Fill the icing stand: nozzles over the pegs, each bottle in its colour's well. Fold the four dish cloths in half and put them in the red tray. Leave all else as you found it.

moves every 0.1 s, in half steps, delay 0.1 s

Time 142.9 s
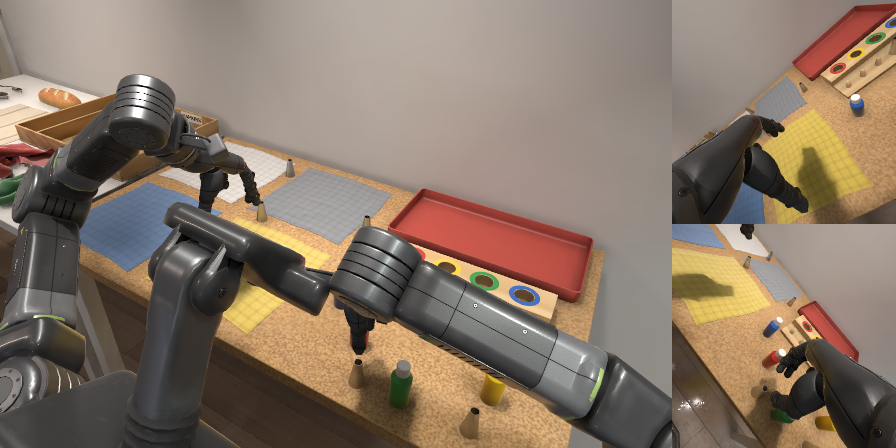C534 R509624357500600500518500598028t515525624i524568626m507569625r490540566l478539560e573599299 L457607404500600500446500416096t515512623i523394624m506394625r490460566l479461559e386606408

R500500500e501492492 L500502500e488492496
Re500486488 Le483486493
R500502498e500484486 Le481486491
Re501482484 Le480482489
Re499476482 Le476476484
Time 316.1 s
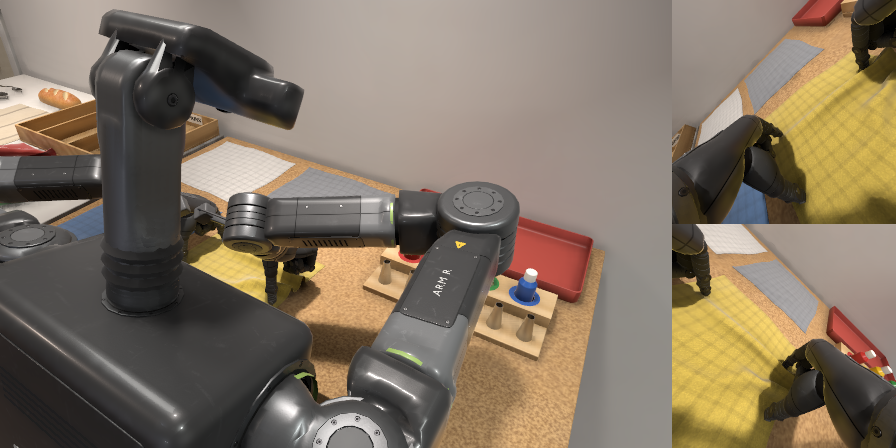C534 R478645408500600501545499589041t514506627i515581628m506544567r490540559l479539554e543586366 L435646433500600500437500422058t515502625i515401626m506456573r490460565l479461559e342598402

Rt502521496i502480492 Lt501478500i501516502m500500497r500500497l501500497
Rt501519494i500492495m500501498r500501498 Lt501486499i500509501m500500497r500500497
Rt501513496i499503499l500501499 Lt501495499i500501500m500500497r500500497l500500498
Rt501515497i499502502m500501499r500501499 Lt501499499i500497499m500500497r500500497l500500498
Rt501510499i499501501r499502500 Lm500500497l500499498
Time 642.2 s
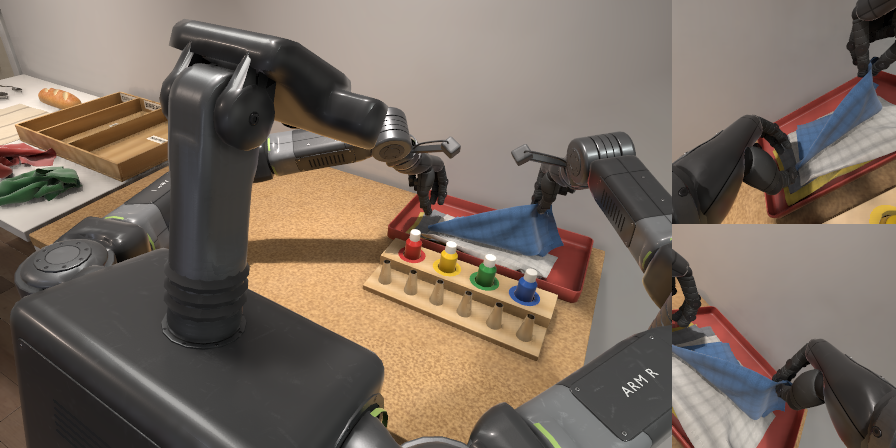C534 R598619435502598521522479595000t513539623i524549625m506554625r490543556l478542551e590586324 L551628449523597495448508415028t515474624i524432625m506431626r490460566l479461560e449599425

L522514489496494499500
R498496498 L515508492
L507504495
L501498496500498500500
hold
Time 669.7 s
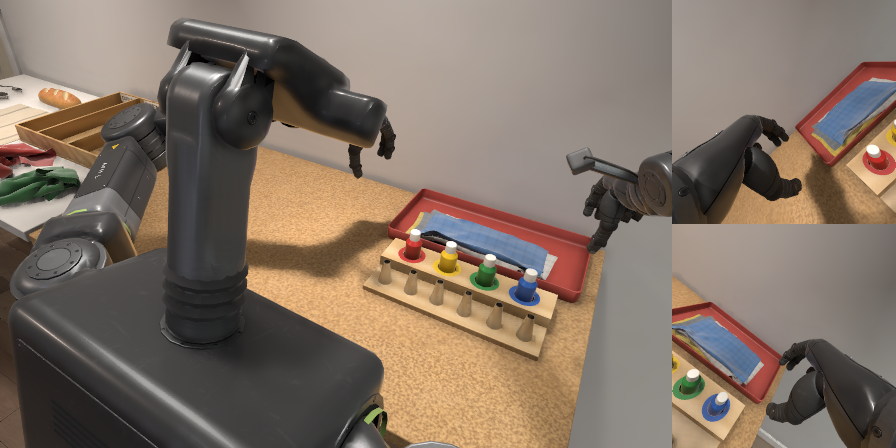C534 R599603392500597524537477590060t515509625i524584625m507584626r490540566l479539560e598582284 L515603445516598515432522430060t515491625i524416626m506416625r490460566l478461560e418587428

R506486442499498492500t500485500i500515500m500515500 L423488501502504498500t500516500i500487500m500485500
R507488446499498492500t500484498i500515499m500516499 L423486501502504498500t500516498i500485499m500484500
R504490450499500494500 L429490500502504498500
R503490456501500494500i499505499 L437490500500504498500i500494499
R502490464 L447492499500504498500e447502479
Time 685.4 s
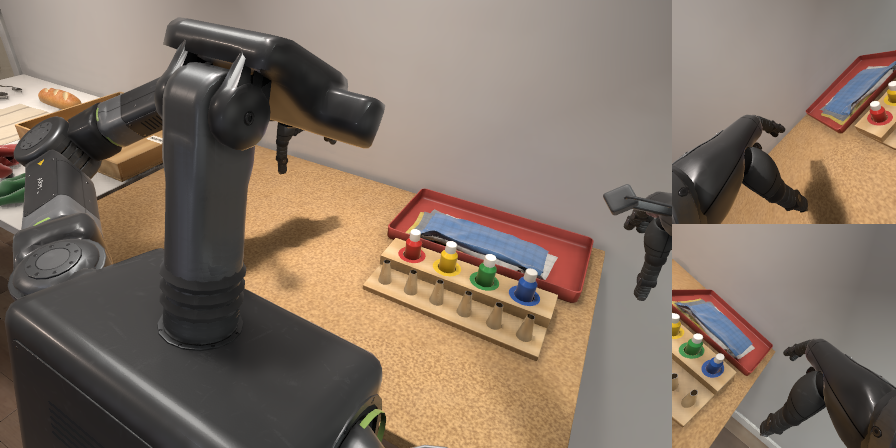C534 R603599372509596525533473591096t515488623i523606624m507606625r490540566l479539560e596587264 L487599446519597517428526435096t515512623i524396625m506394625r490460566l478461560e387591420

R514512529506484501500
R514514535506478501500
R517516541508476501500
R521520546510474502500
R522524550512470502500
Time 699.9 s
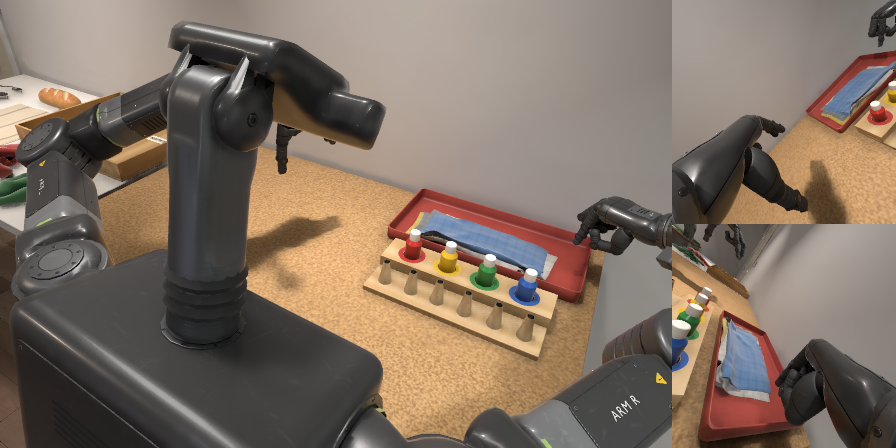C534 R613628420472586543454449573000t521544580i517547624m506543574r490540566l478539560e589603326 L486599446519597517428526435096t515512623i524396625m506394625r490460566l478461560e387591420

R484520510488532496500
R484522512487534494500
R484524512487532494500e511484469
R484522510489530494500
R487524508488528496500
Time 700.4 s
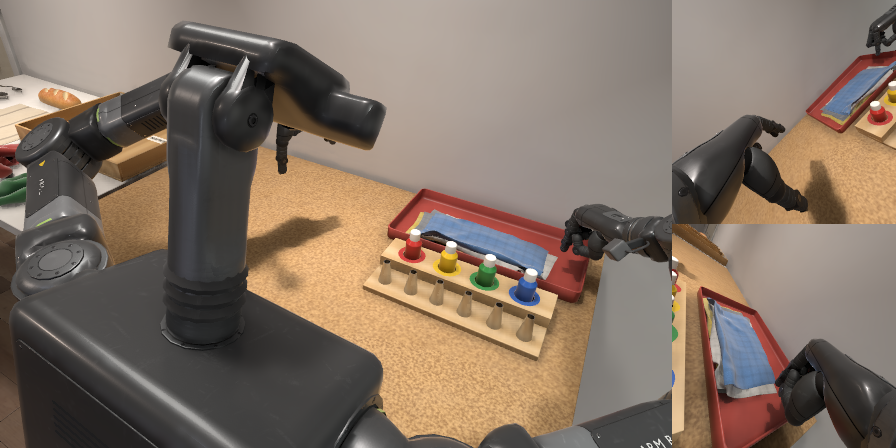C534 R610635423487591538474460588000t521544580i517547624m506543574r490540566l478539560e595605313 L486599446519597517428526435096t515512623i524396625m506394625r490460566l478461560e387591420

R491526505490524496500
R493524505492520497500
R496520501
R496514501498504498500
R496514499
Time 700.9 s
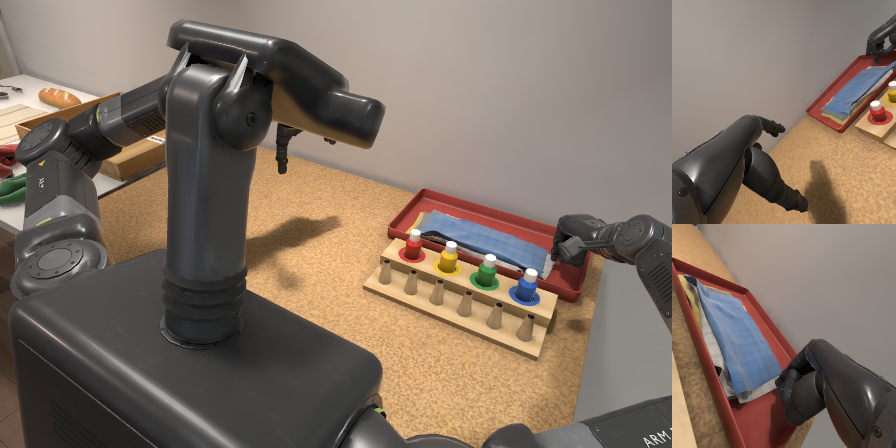C534 R608641425497594533491467594000t521544580i517547624m506543574r490540566l478539560e596601311 L486599446519597517428526435096t515512623i524396625m506394625r490460566l478461560e387591420

R496510499
R498506498
R498504498
R500506498
R500506498
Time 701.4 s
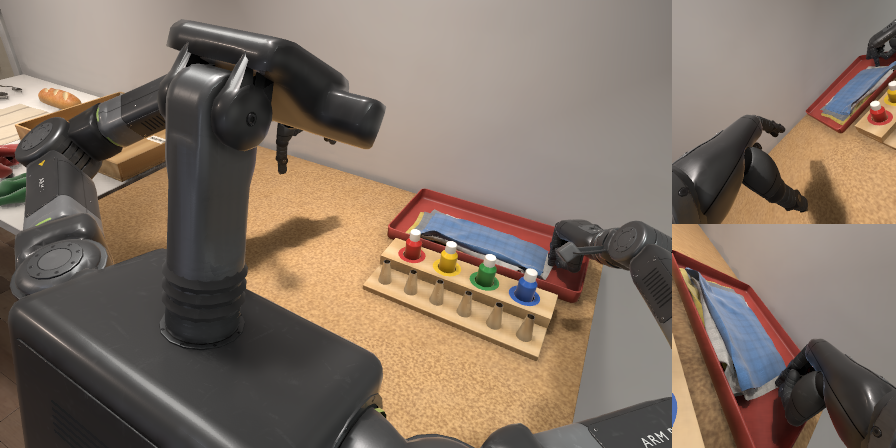C534 R607644425498595532491467594000t521544580i517547624m506543574r490540566l478539560e596602311 L486599446519597517428526435096t515512623i524396625m506394625r490460566l478461560e387591420

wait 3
Ri500502501
hold
hold
Ri499502500
hold
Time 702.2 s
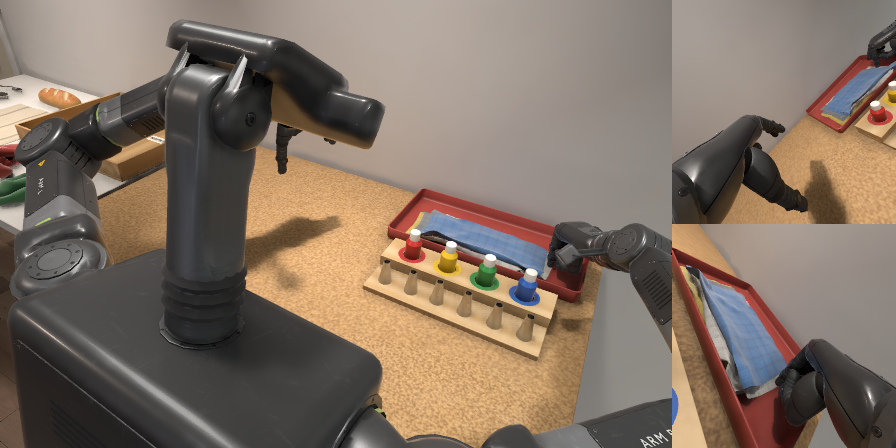C534 R608645425498595533491467594000t521544580i518548625m506543574r490540566l478539560e596603311 L486599446519597517428526435096t515512623i524396625m506394625r490460566l478461560e387591420

hold
hold
Ri500500501
hold
Ri500499500
hold
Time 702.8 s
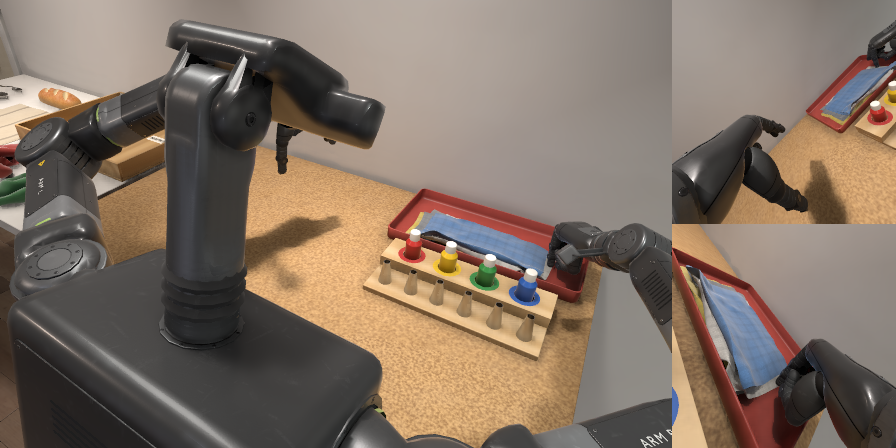C534 R608645425497595532491467594000t521544580i517548625m506543574r490540566l478539560e596603311 L486599446519597517428526435096t515512623i524396625m506394625r490460566l478461560e387591420

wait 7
Ri500500499
Ri500499499
Ri500497499
hold
Ri501496498
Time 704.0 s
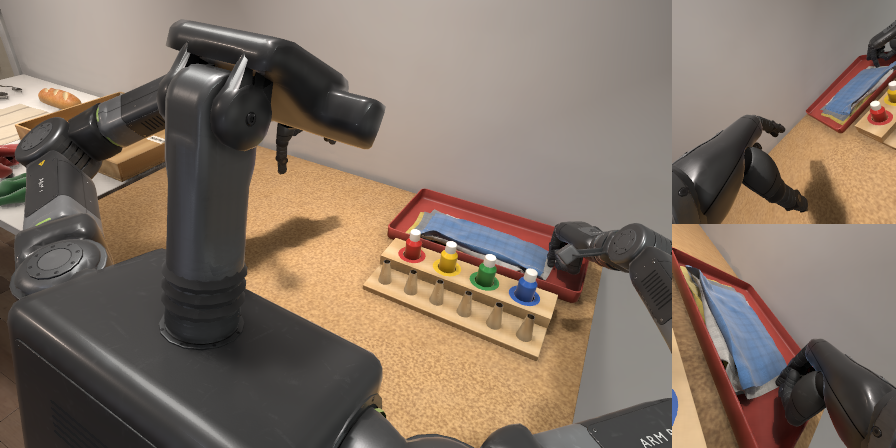C534 R608645425497595533491467594000t521544580i517547624m506543574r490540566l478539560e596603311 L486599446519597517428526435096t515512623i524396625m506394625r490460566l478461560e387591420

Ri501495498
Ri501494498
Ri501494498
Ri500497498
Ri500497498
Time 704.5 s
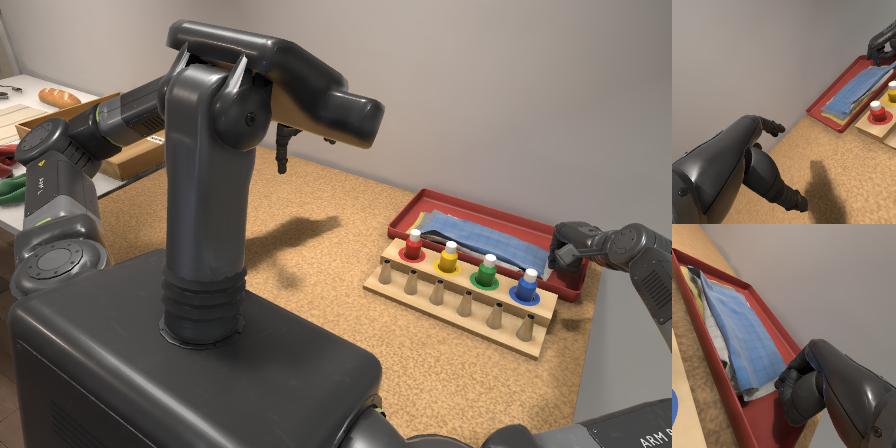C534 R608645425497595533491467594000t521544580i518542622m506543574r490540566l478539560e596603311 L486599446519597517428526435096t515512623i524396625m506394625r490460566l478461560e387591420

Ri500501500
hold
hold
hold
Ri499500500
Ri500499500
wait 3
R500500500i500501500
R500500502
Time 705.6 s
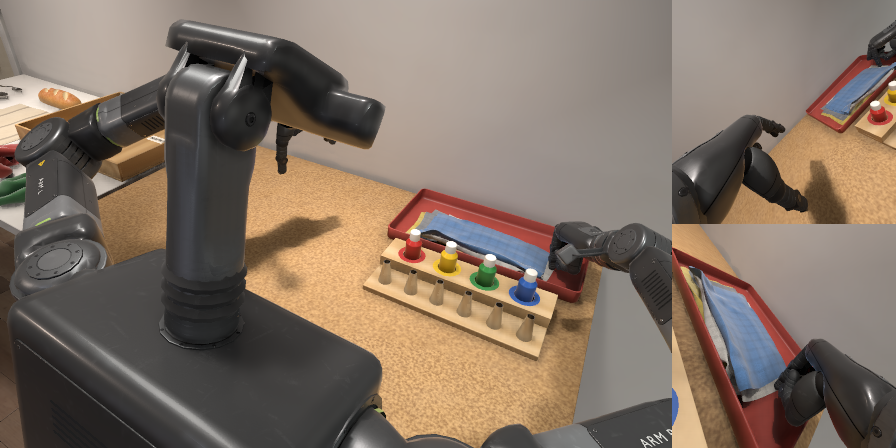C534 R608645425497595532491467594000t521544580i518541622m506543574r490540566l478539560e596603311 L486599446519597517428526435096t515512623i524396625m506394625r490460566l478461560e387591420

R501500504i499502501
R503500505
R503500505
R503500505
R503500505i499502500
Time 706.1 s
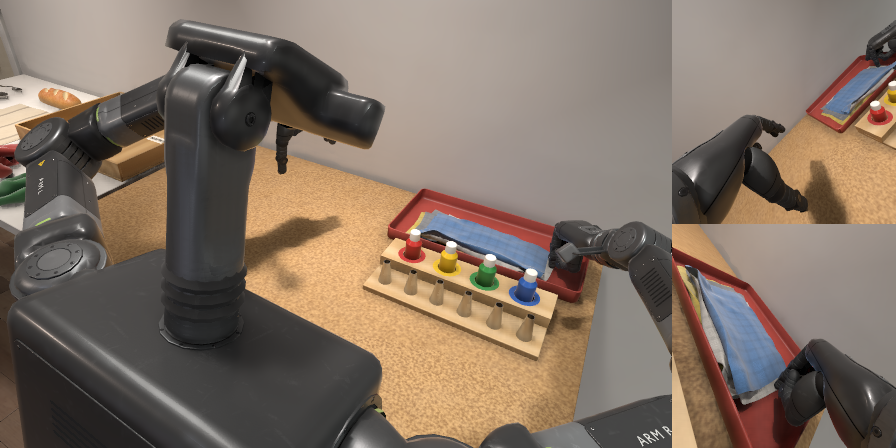C534 R608645426497595532491467594000t521544580i518542622m506543574r490540566l478539560e595603312 L486599446519597517428526435096t515512623i524396625m506394625r490460566l478461560e387591420

hold
Ri499503501
hold
Ri499502501
Ri500501500
Ri499500500
Ri500499500
hold
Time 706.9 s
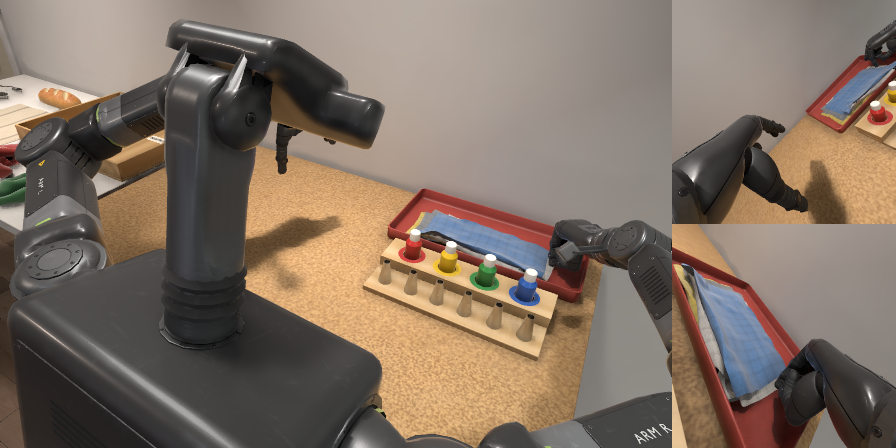C534 R609645427497595532491467594000t521544580i518542622m506543574r490540566l478539560e595604313 L486599446519597517428526435096t515512623i524396625m506394625r490460566l478461560e387591420

Ri500499499
hold
hold
Ri500499500
Ri500498500
Ri500497499
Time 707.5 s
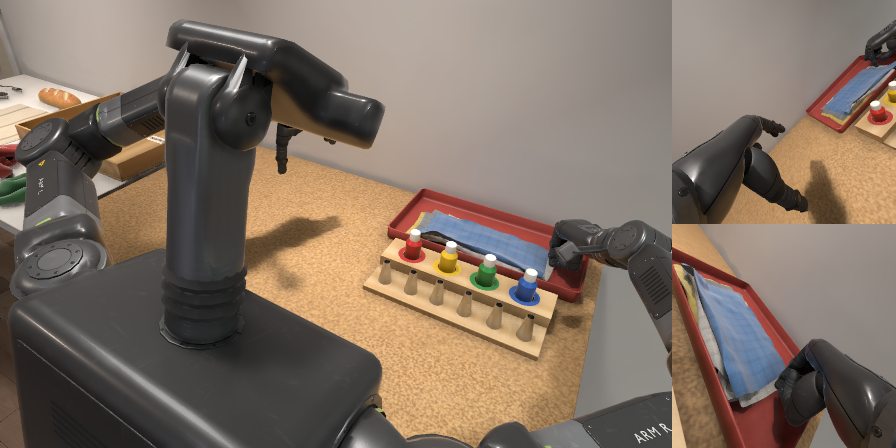C534 R609645427497595532491467594000t521544580i518542621m506543574r490540566l478539560e595604313 L486599446519597517428526435096t515512623i524396625m506394625r490460566l478461560e387591420

R500500498
hold
Ri500499500
Ri500500499
hold
Ri500501500
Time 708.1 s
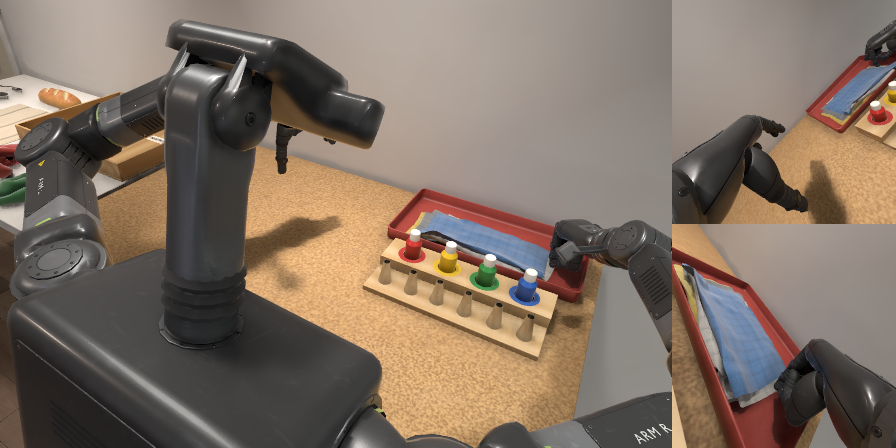C534 R609645427497595532491467594000t521544580i519539621m506543574r490540566l478539560e595604313 L486599446519597517428526435096t515512623i524396625m506394625r490460566l478461560e387591420

hold
hold
hold
Ri499500500
Ri499500500
Ri499500500
Ri500500501
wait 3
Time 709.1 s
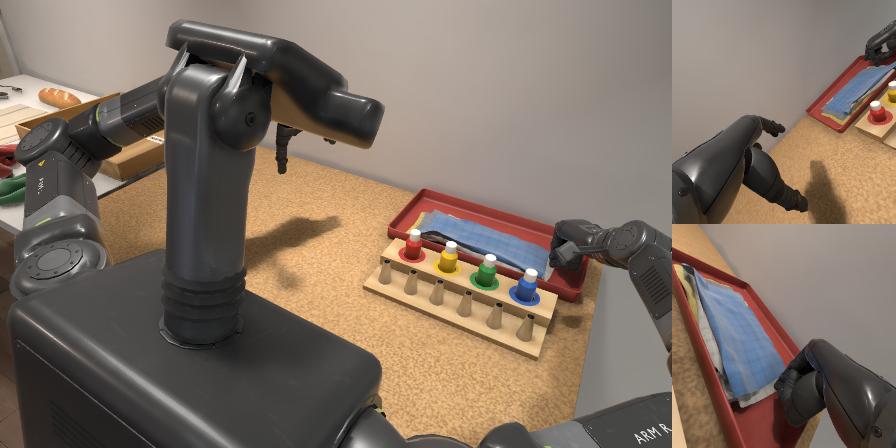C534 R609645427497595532491467594000t521544580i519541622m506543574r490540566l478539560e595604313 L486599446519597517428526435096t515512623i524396625m506394625r490460566l478461560e387591420

Ri500500499
Ri500501500
hold
Ri499502500
Ri499501500
hold
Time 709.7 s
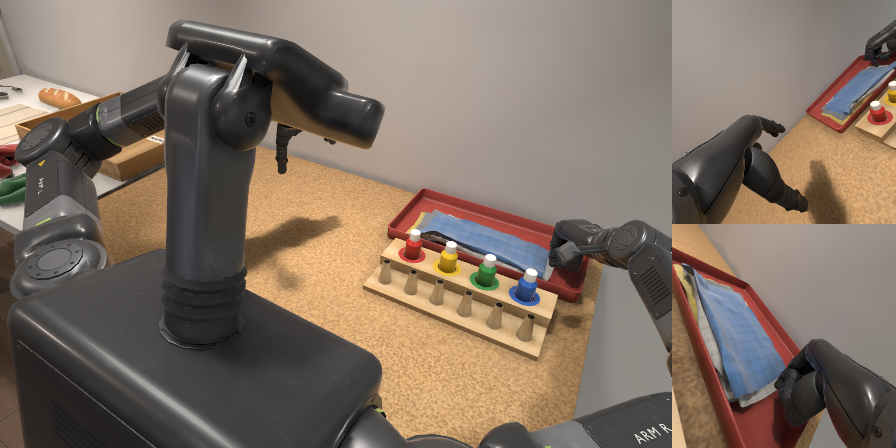C534 R609645427497595532491467594000t521544580i518542621m506543574r490540566l478539560e595604313 L486599446519597517428526435096t515512623i524396625m506394625r490460566l478461560e387591420

hold
Ri500499500
Ri500498500
Ri500498499
Ri500498499
Ri500499499
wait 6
Ri500499499
Ri500498499
hold
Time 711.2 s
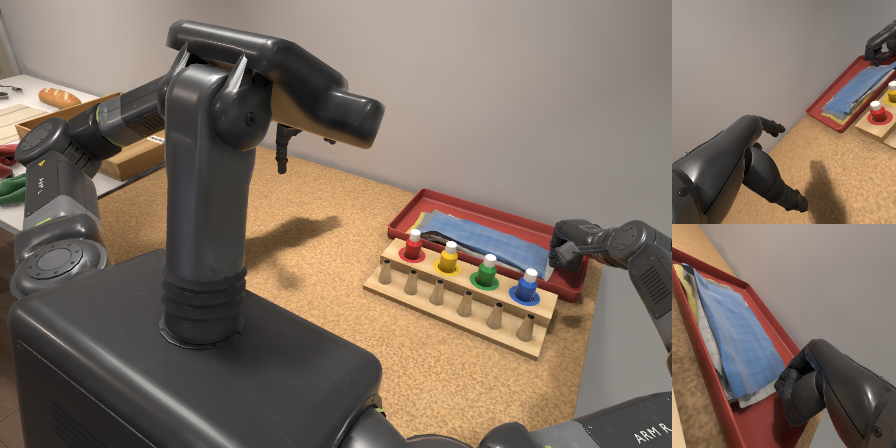C534 R609645427497595532491467594000t521544580i519540621m506543574r490540566l478539560e595604313 L486599446519597517428526435096t515512623i524396625m506394625r490460566l478461560e387591420

hold
Ri500498499
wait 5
R500500500
R502500502
R502500502
R503500505
R503498505
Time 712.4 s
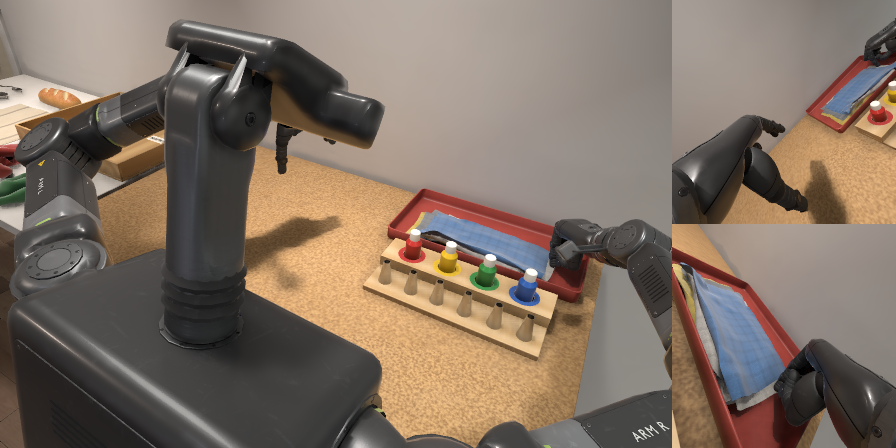C534 R609645427497595532491468594000t521544580i519537619m506543574r490540566l478539560e595604314 L486599446519597517428526435096t515512623i524396625m506394625r490460566l478461560e387591420

R503498507
R503498507
Ri500501501
hold
R500498500i500502501
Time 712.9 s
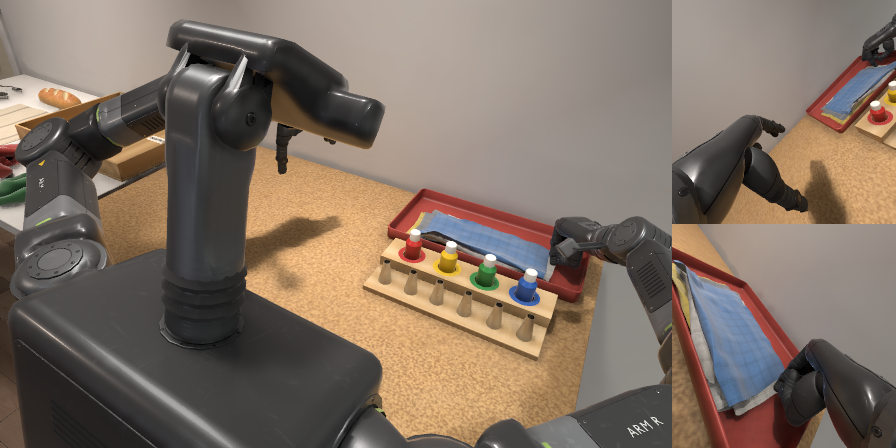C534 R610645429497595532491468594000t521544580i519537619m506543574r490540566l478539560e594604316 L486599446519597517428526435096t515512623i524396625m506394625r490460566l478461560e387591420

hold
Ri499502501
hold
Ri499502501
hold
Ri499502501
hold
Ri499502501
hold
hold
Ri499502501
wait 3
Ri499502501
hold
hold
Ri499502501
hold
Ri499502500
Ri499502500
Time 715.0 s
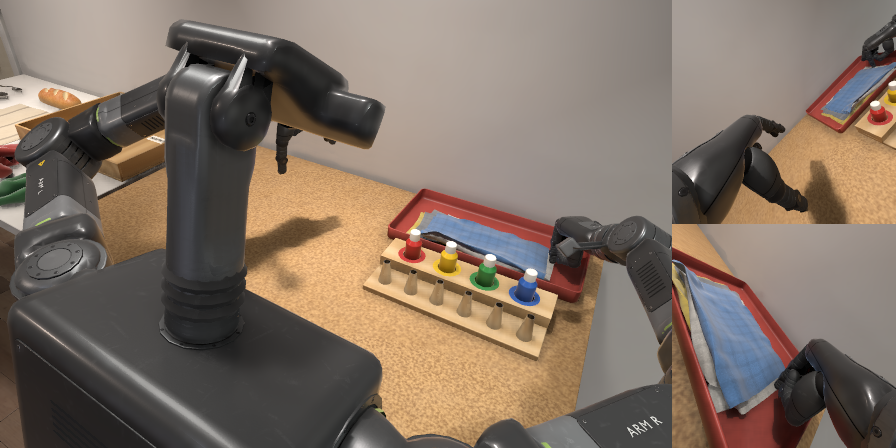C534 R610645429497595532491467594000t521544580i518542622m506543574r490540566l478539560e594604317 L486599446519597517428526435096t515512623i524396625m506394625r490460566l478461560e387591420

Ri499501500
Ri500499500
Ri500498500
hold
hold
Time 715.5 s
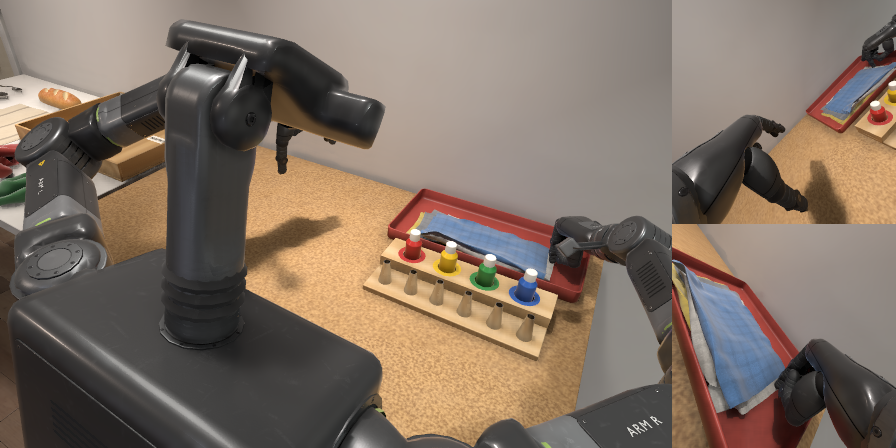C534 R610645429498595532491467594000t521544580i518542622m506543574r490540566l478539560e594604317 L486599446519597517428526435096t515512623i524396625m506394625r490460566l478461560e387591420

hold
Ri500499499
Ri500500499
Ri499502500
Ri498504502
Ri499503501
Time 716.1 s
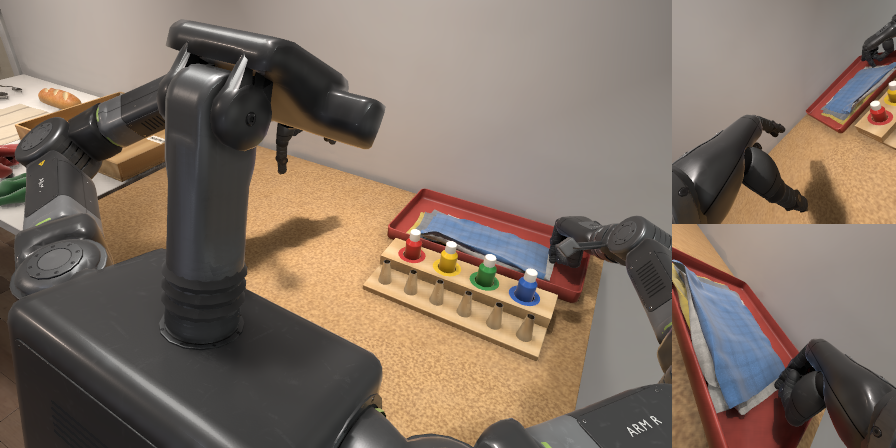C534 R610645429497595532491467594000t521544580i518542622m506543574r490540566l478539560e594604317 L486599446519597517428526435096t515512623i524396625m506394625r490460566l478461560e387591420

hold
Ri499500500
hold
Ri500499500
Ri500499499
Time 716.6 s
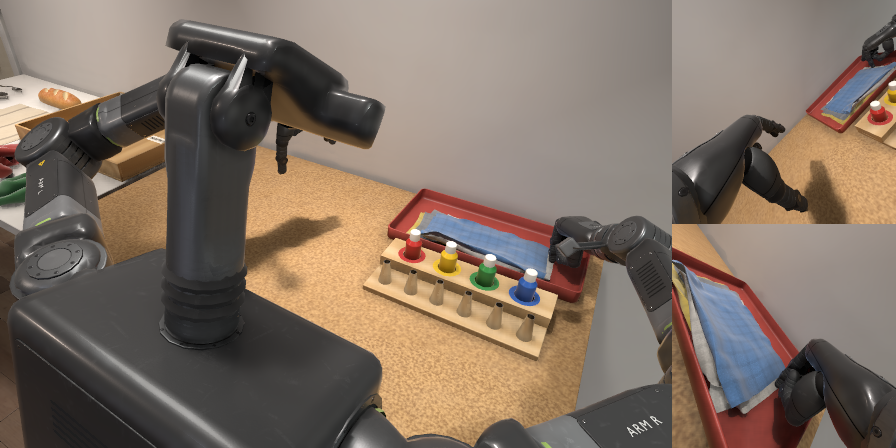C534 R610645429497595532491467594000t521544580i518544623m506543574r490540566l478539560e594604317 L486599446519597517428526435096t515512623i524396625m506394625r490460566l478461560e387591420

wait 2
Ri500499500
Ri500498499
hold
Ri500498499
Ri500498499
hold
Ri500498499
Ri500498499
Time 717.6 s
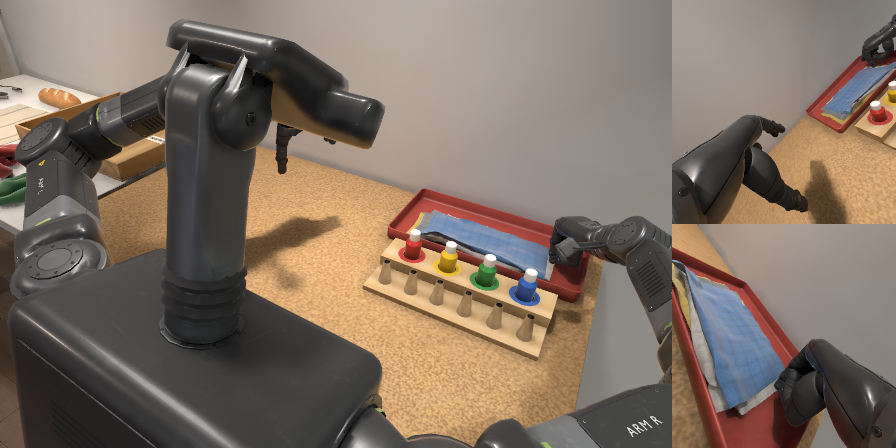C534 R610645429497595532491467594000t521544580i519540621m506543574r490540566l478539560e594604317 L486599446519597517428526435096t515512623i524396625m506394625r490460566l478461560e387591420

Ri500498499
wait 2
Ri500498500
hold
Ri500499499
hold
Ri500498498
Ri500500499
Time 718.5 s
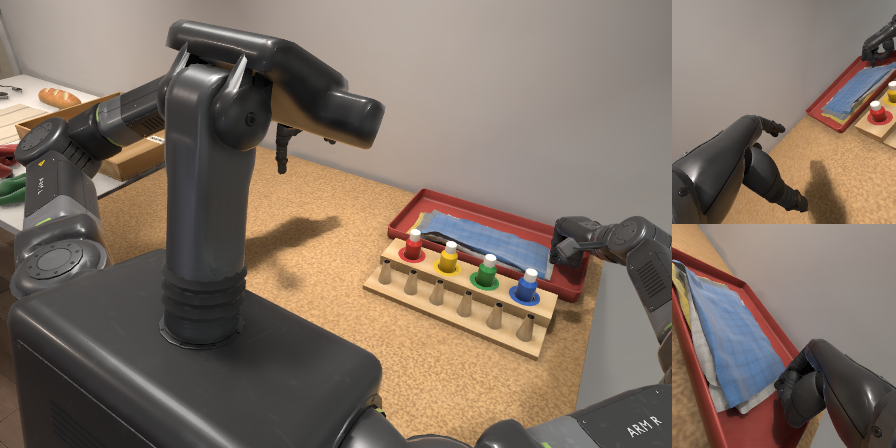C534 R610645429498595532491468594000t521543581i518541622m506543574r490540566l478539560e594604317 L486599446519597517428526435096t515512623i524396625m506394625r490460566l478461560e387591420

hold
Ri500499500
hold
hold
hold
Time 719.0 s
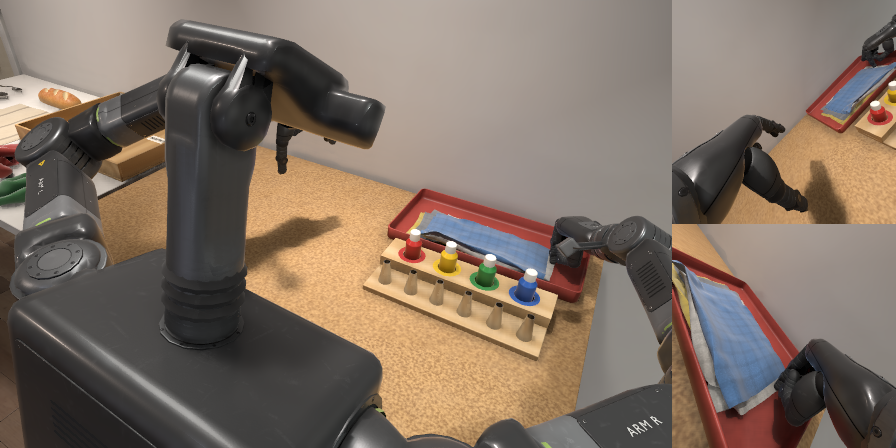C534 R610645429498595532491467594000t521544580i519540621m506543574r490540566l478539560e594604317 L486599446519597517428526435096t515512623i524396625m506394625r490460566l478461560e387591420

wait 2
Ri499500500
Ri500501500
hold
R500500500i499502501
R502500502i499502501
R502500502
R502496502i499502501
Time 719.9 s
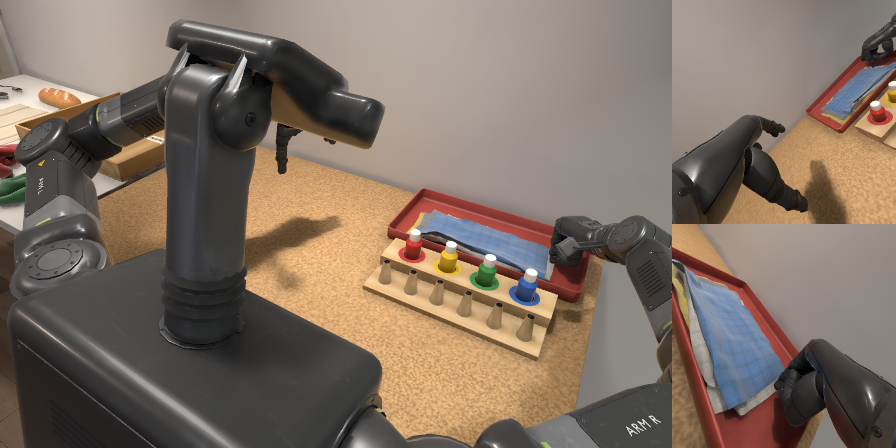C534 R610645430498595532491467594000t521544580i519541621m506543574r490540566l478539560e594604317 L486599446519597517428526435096t515512623i524396625m506394625r490460566l478461560e387591420

R502492502i499503501
R501486504
R505480507i499504501
R508480513i499502501
R511486518
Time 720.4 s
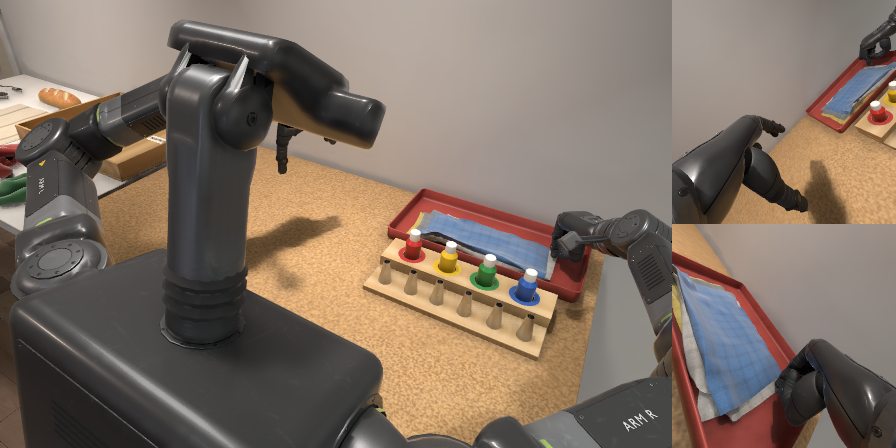C534 R611643431497595532491467594000t521544580i518545623m506543574r490540566l478539560e593604319 L487599446519597517428526435096t515512623i524396625m506394625r490460566l478461560e387591420

R511494520
R511500518i500502501
R508502513
hold
hold
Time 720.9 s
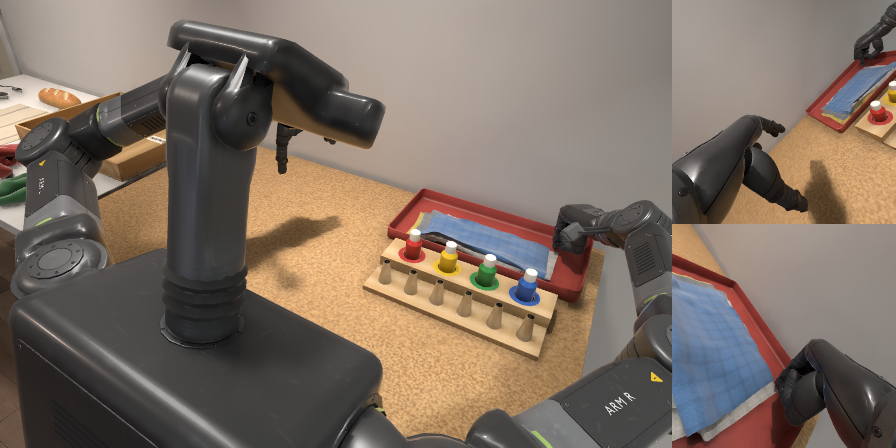C534 R614643436497595532491467594000t521544580i518548624m506543574r490540566l478539560e589604327 L486599446519597517428526435096t515512623i524396625m506394625r490460566l478461560e387591420

hold
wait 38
R499502496
R501508496
R501510496
R499510496
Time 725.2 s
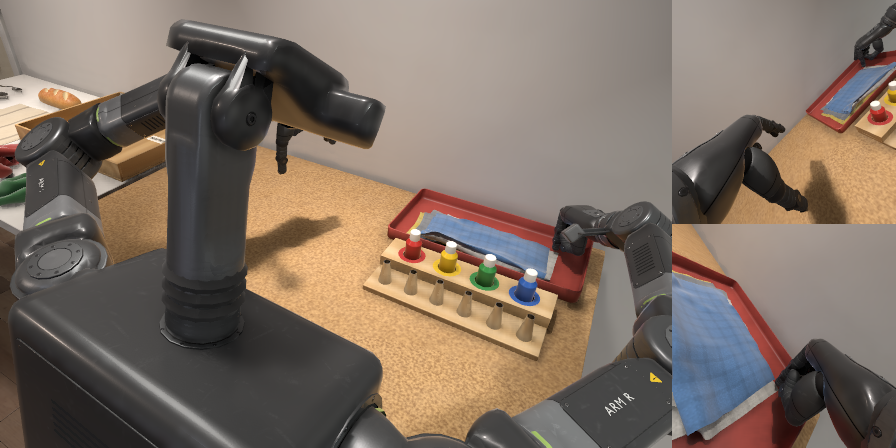C534 R614643436498595532491468594000t521544580i518548624m506543574r490540566l478539560e589605327 L486599446519597517428526435096t515512623i524396625m506394625r490460566l478461560e387591420

R499508496
R499504496
R497500495
R495500491
R494500489i499500500e506494491
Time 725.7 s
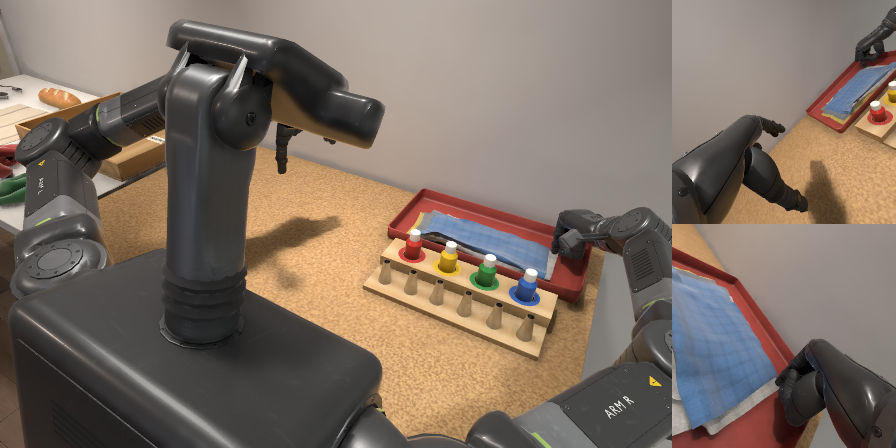C534 R614645436498595533491467594000t521544580i518548625m506543574r490540566l478539560e589606326 L486599446519597517428526435096t515512623i524396625m506394625r490460566l478461560e387591420

R494500487
R492500488
R492500488
R494500489
R495498491
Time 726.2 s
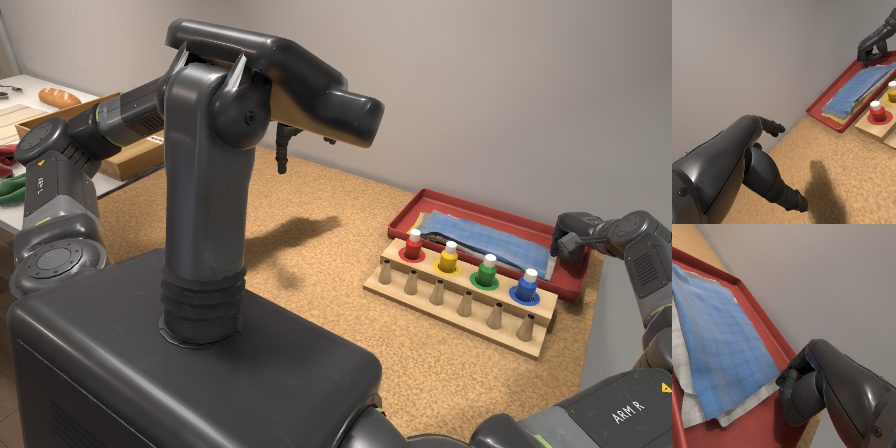C534 R612645433498594533491467594000t521544580i517549625m506543574r490540566l478539560e591605322 L486599446519597517428526435096t515512623i524396625m506394625r490460566l478461560e387591420

R497494493
R497488495
R499482496
R503474494
R505470493
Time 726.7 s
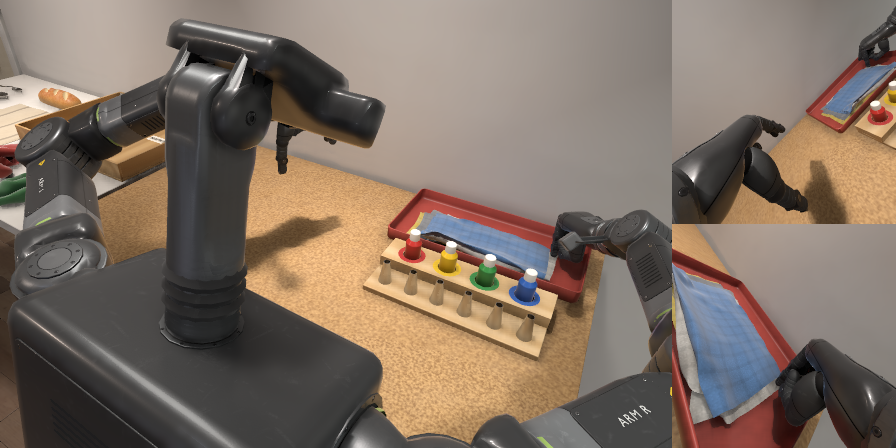C534 R612644432498595532491468594000t521544580i517548625m506543574r490540566l478539560e592604321 L486599446519597517428526435096t515512623i524396625m506394625r490460566l478461560e387591420

R505470493
hold
R500492498
hold
hold
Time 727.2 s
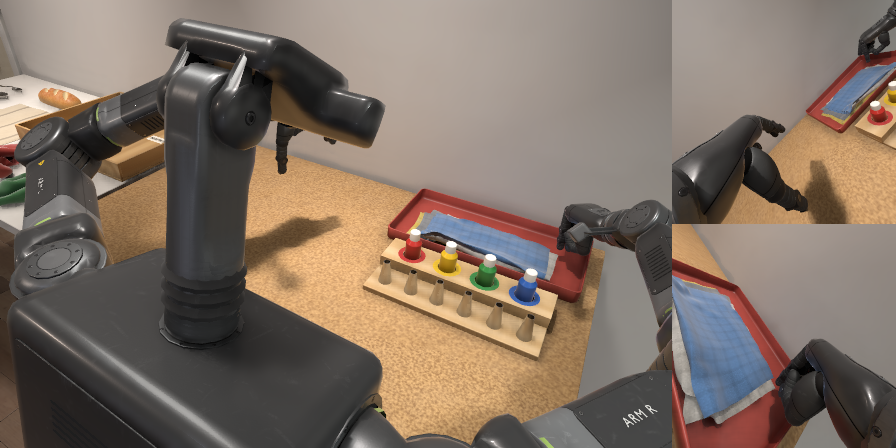C534 R613639431498595532491468594000t521544580i517548625m506543574r490540566l478539560e592602320 L486599446519597517428526435096t515512623i524396625m506394625r490460566l478461560e387591420

hold
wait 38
R495498491
R491498482
R486498473
R483500469498498500500
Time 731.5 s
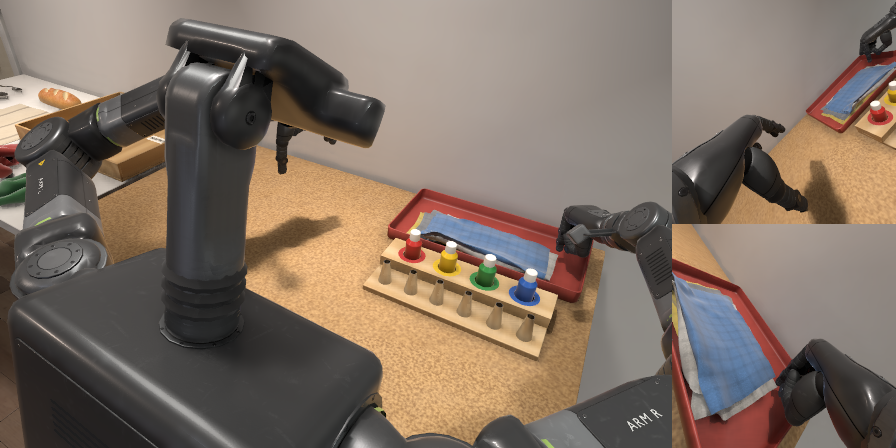C534 R612639429498595532491468594000t521544580i517548625m506543574r490540566l478539560e593602318 L486599446519597517428526435096t515512623i524396625m506394625r490460566l478461560e387591420

R481504466
R481506468496496499500e509492469
R482512473
R486512477498498502500
R489514480498498502500
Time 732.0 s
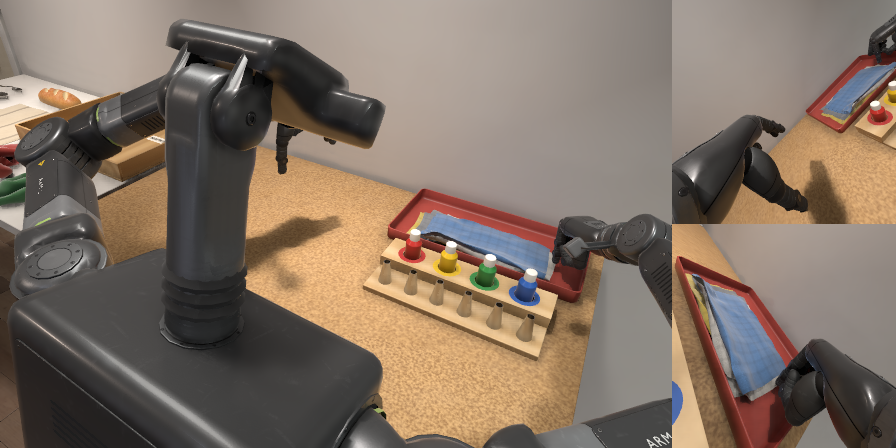C534 R608642422497595530489470595000t521544580i517548625m506543574r490540566l478539560e596600309 L486599446519597517428526435096t515512623i524396625m506394625r490460566l478461560e387591420

R490510486
R493510491
R497510493
R499508496
R498504498
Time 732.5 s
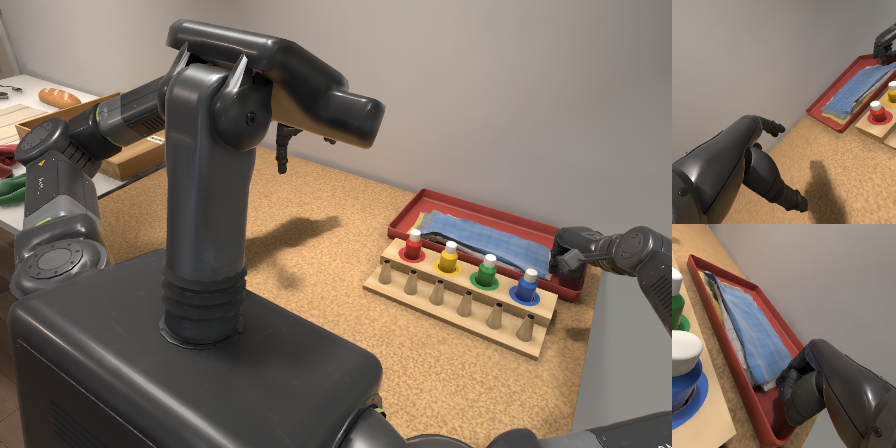C534 R606645419497595530488470595000t521544580i517548625m506543574r490540566l478539560e597602306 L486599446519597517428526435096t515512623i524396625m506394625r490460566l478461560e387591420

R497502495
R495502493
R493502491
R491502490i500499500
R492502488
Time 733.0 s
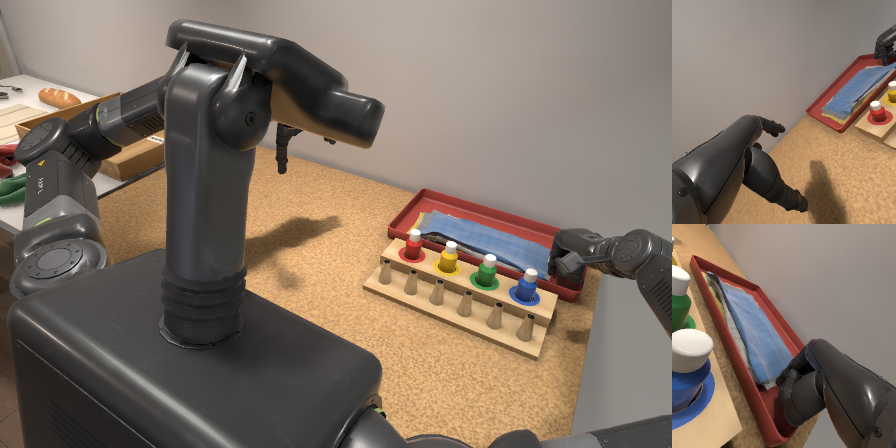C534 R605645418497595530488470595000t521544580i517549625m506543574r490540566l478539560e598602305 L486599446519597517428526435096t515512623i524396625m506394625r490460566l478461560e387591420

R492502488
R492502488
R494502489
R495502491
R497500495i500498499
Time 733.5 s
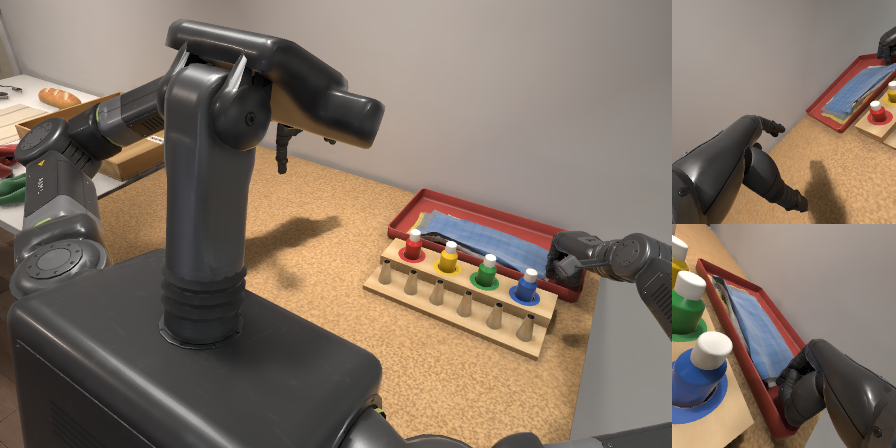C534 R604645416497595530488470595000t521544580i517549625m506543574r490540566l478539560e598601303 L486599446519597517428526435096t515512623i524396625m506394625r490460566l478461560e387591420

R498494498
R500488498
R504480499i500498499
R508472499
R512468502i500499500
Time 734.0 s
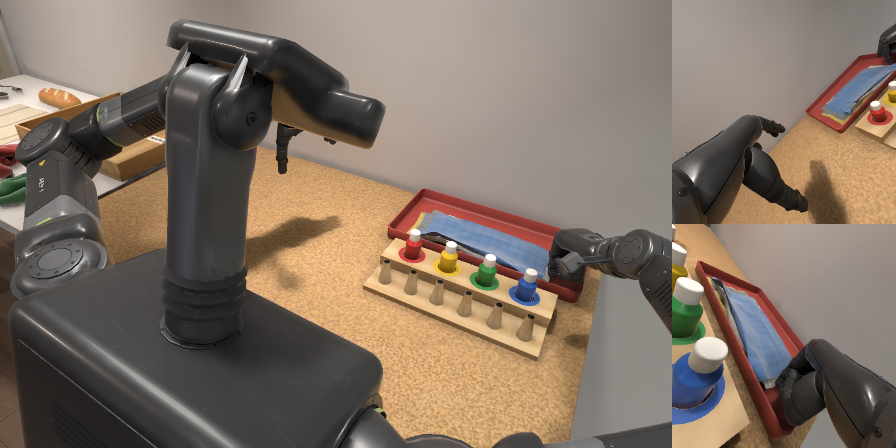C534 R604643416496595530488470595000t521544580i518546623m506543574r490540566l478539560e598601302 L487599446519597517428526435096t515512623i524396625m506394625r490460566l478461560e387591420

R512468502e498484512
R508478501i500500501
Ri500502501 L498498498
hold
hold
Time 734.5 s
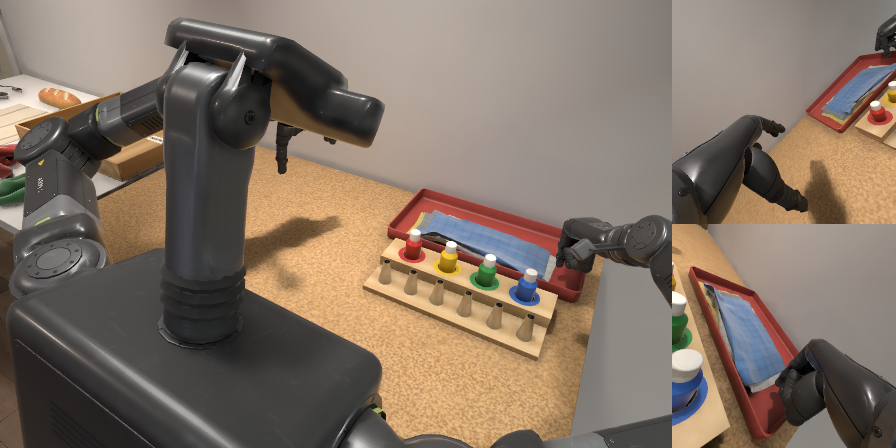C534 R606638416496595529488470595000t521544580i518547624m506543574r490540566l478539560e598598303 L486599446519597517428526435096t515512623i524396625m506394625r490460566l478461560e387591420

hold
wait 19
R501498506
R504498513
R509500520
R512500524502502500500
